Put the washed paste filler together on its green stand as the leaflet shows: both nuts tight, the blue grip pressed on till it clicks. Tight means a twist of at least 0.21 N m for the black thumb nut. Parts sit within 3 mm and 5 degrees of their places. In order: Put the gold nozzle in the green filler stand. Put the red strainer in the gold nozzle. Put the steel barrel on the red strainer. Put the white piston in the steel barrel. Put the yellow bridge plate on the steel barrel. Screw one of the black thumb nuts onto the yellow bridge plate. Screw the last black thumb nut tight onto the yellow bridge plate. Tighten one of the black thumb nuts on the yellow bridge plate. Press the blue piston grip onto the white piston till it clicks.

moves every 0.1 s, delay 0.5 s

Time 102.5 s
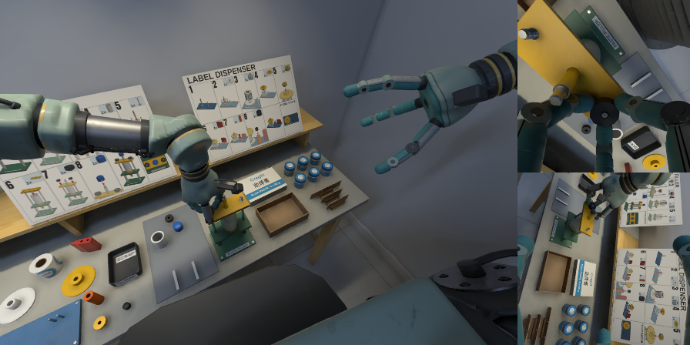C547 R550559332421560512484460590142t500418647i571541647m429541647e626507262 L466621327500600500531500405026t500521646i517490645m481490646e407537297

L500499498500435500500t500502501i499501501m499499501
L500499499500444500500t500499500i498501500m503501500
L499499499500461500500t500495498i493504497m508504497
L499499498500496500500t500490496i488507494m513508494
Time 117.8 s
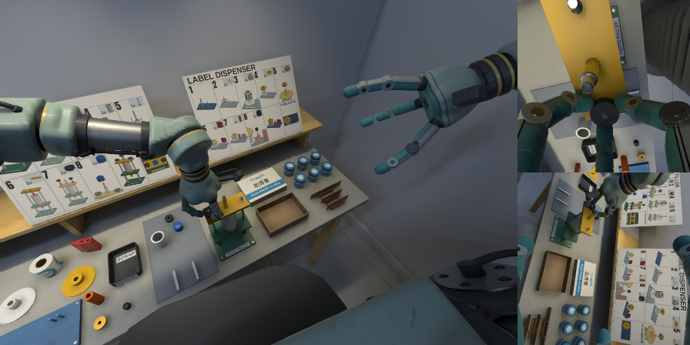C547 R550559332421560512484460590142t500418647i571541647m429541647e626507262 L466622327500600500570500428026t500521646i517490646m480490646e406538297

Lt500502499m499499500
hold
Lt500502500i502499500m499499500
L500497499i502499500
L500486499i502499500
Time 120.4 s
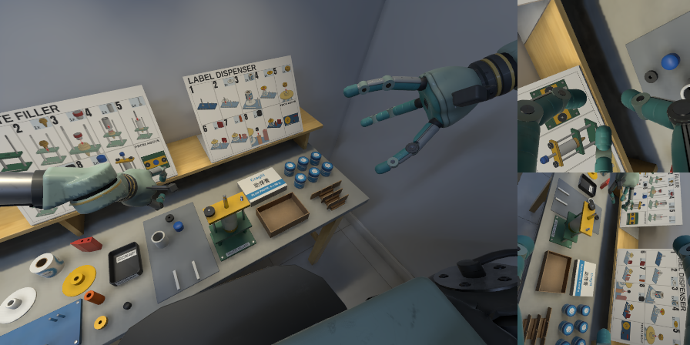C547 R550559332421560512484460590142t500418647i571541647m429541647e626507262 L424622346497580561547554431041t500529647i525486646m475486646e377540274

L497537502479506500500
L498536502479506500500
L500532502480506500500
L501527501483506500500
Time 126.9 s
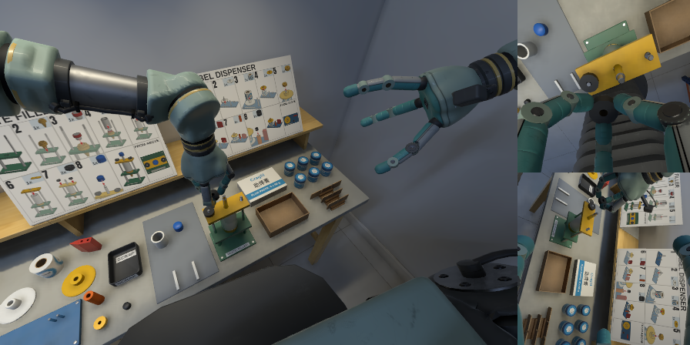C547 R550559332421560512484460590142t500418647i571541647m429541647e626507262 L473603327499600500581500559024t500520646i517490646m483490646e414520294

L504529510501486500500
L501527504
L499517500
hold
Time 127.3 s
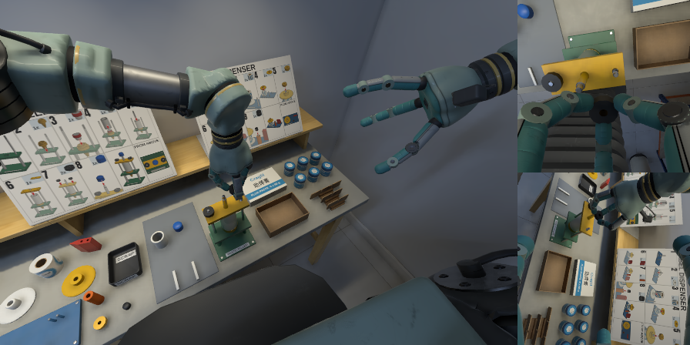C547 R550559332421560512484460590142t500418647i571541647m429541647e626507262 L485605334499600500562501579024t500520646i517490646m483490646e426523299

hold
hold
hold
hold
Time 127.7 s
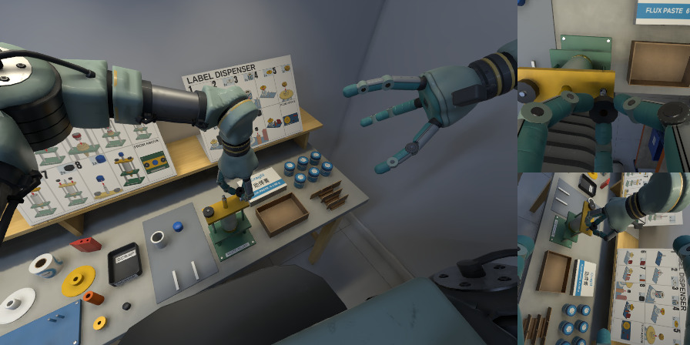C547 R550559331421560512484460590142t500418647i571541647m429541647e625507261 L487615337499600500548501587024t500520646i517490646m483490646e431530303

L499500498
L498502498500500499500
L498504498
L498504498
L499504499
L500505499
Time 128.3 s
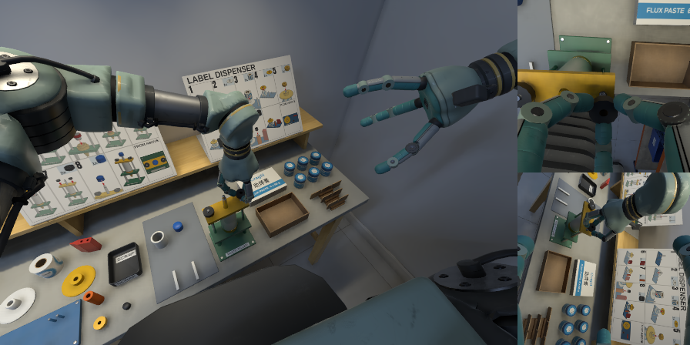C547 R550559332421560512484460590142t500418647i571541647m429541647e626507262 L487616337499600500549500587024t500520646i517490646m483490646e431532303

L500505499
L500505498
L499505498
L499504498
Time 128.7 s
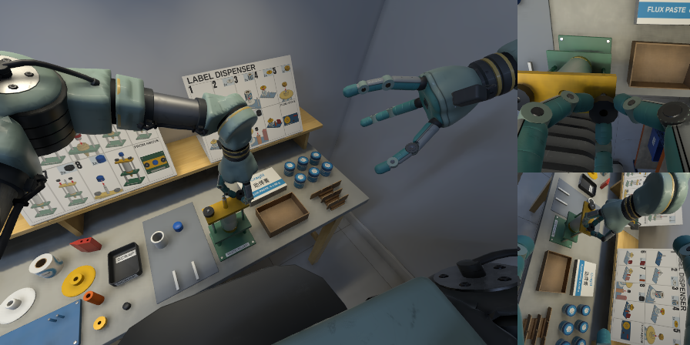C547 R550559332421560512484460590142t500418647i571541647m429541647e626507262 L487617337500600500549500587024t500520646i517490646m483490646e430533303

L500502498
L500502498
hold
hold
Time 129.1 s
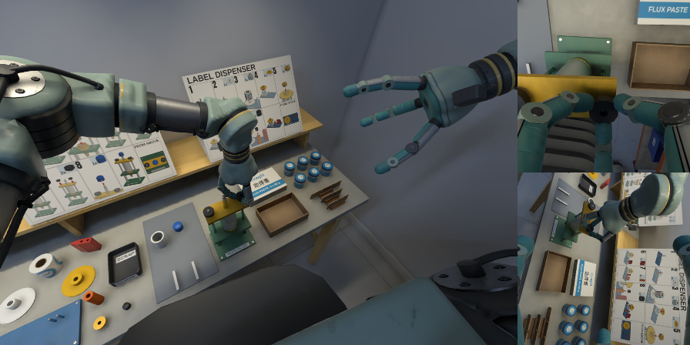C547 R550559331421560512484460590142t500418647i571541647m429541647e626507262 L487620338500600500549500587024t500520646i517490646m483490646e430534304

L500501498500489500500t500489495i486508493m513509493
L499501498500484500500
L499501498500503500500t500490496i487507494
L499501498500533500500m512509494
L499500499500556500500
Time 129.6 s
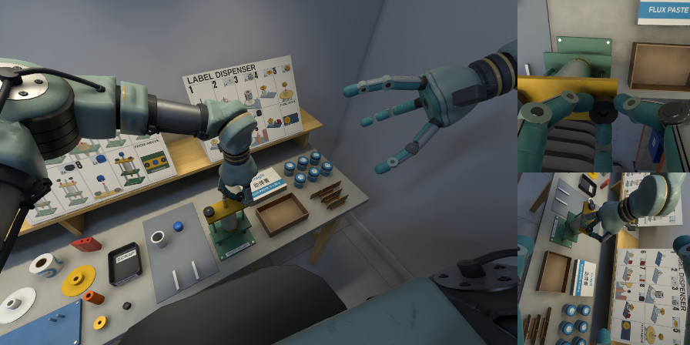C547 R550559332421560512484460590142t500418647i571541647m429541647e626507262 L487620338500600500549500587023t500520646i517490646m483490646e430535304

L499500499500565500500
L499500499500567500500
L499500498500567500500
L499500498500564500500
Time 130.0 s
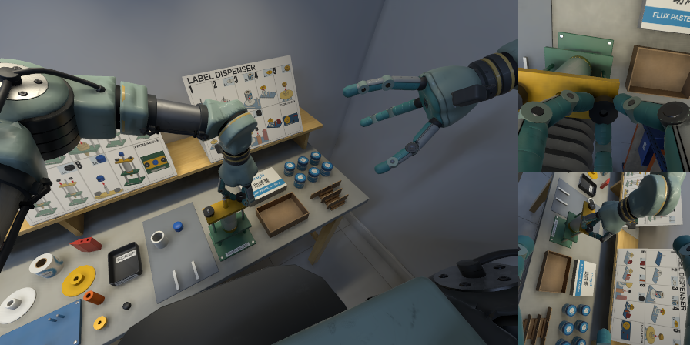C547 R550559332421560512484460590142t500418647i571541647m429541647e626507262 L487620338500600500545500589024t500520646i518490646m483490646e430535304

L499500498500556500500t500493497i492506496m510505495
L499500498500532500500t500497499i497502499m504502499
L499500498500503500500t500501500i501500500m499500500
L499500498500472500500t500502500i502499500m498499500
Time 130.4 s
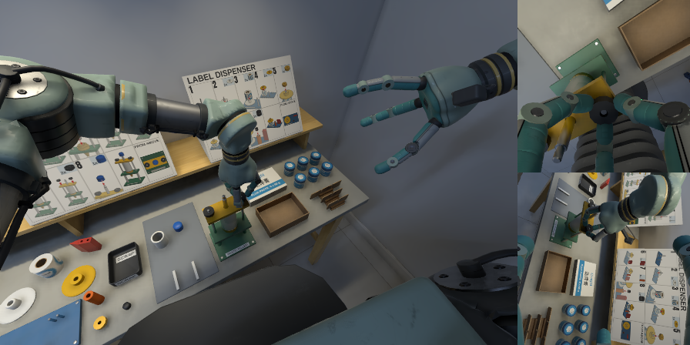C547 R550559332421560512484460590142t500418647i571541647m429541647e626507262 L487620338500600500594500535024t500520646i517489646m482491646e431534304

L499500498500450500500t500502500
L499500498500438500500
L499499499500434500500i500499500
L500498499500433500500
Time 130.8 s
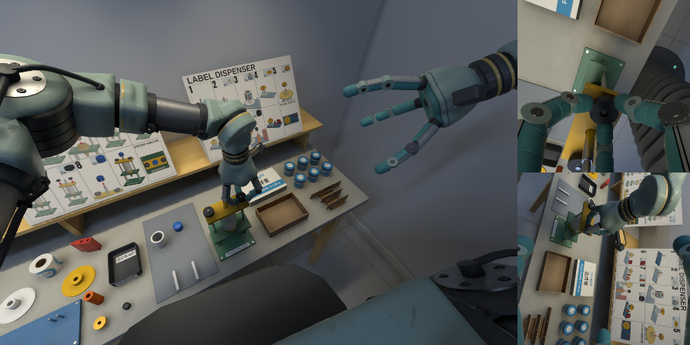C547 R550559332421560512484460590142t500418647i571541647m429541647e626507262 L487620338500600500598500480025t500521646i517489646m482491646e431533304

L500498499500435500500t500496500i498502501m503501500
L500498498500444500500m500499500
L499499498500461500500t500496500i497502500
L499499498500496500500t500498499i496502498m504502498
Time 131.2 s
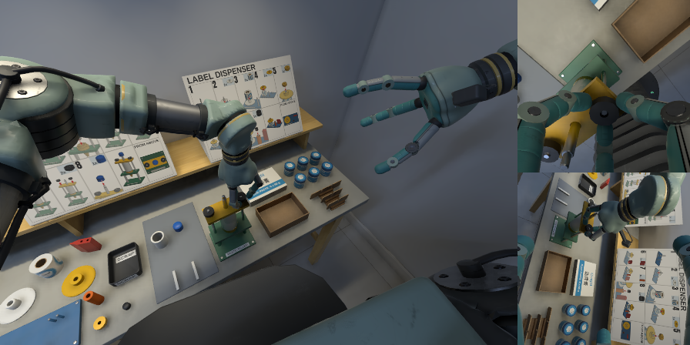C547 R550559332421560512484460590142t500418647i571541647m429541647e626507262 L487621337500600500593500536029t500523646i519489646m480490646e430534304

L499499498500532500500t500494497i491504495m510505496
L499499498500556500500t500495497i493503496m508504497
L499499498500565500500t500494497i493504496m508503497
L499498498501567500500t500493497i492505496m509504496
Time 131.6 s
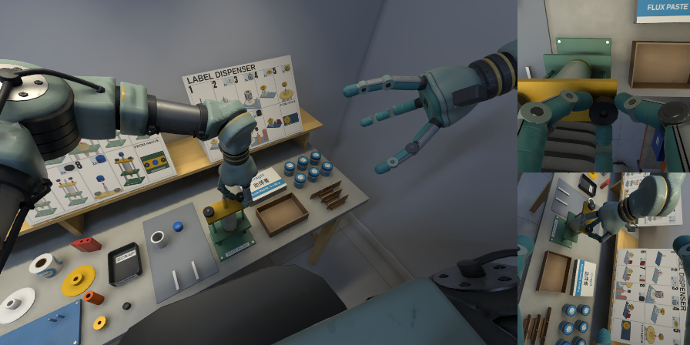C547 R550559331421560512484460590142t500418647i571541647m429541647e626507262 L487621338500600500546500589027t500521647i519490647m481489646e430535304

L499498498501567500500t500492497i491506496m510504496
L499498498500564500500t500491496i490507495m512505495
L499498498500555500500t500493497i492505496m509504496
L499498498500531500500t500498499i497502499m503501499
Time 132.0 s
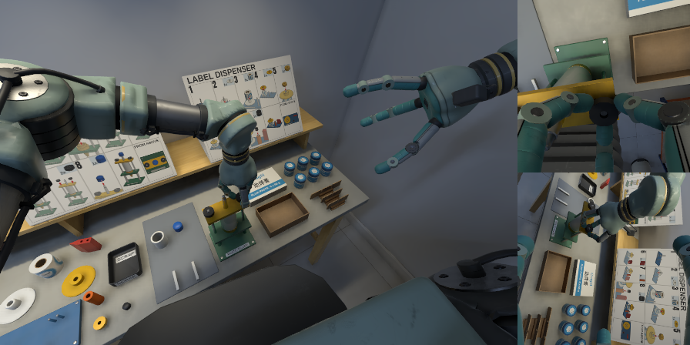C547 R550559331421560512484460590142t500418647i571541647m429541647e626507261 L487621338500600500573500568025t500520646i517489646m482491646e430535304

L499498498500502500500t500501500i500499500m499500500
L499498498500471500500t500502500i501499500m498499500
L499499498500450500500
L499499499500438500500
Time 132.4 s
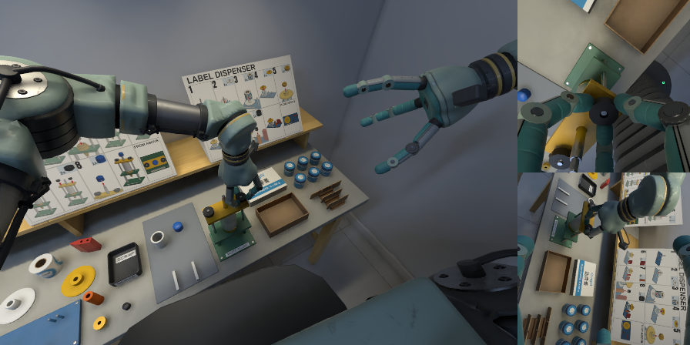C547 R550559331421560512484460590142t500418647i571541647m429541647e625507261 L487621337500600500600500497024t500520646i517490646m482491645e430534304

L499499499500434500500
L500499499500433500500
L500499498500434500500t500501501i498502501m502500501
L500499498500444500500i497502501m503501501
